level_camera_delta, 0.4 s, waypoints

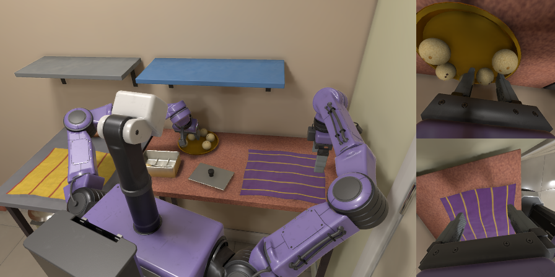R 325 627 721, 0 100 0, -23 0 -97, 94. L -114 709 1003, 13 86 49, -96 0 27, 49. Base. Camera 1536, -4 59 81, 100 6 0

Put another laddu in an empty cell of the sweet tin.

R500500500 L500500499500500500494 B500500500
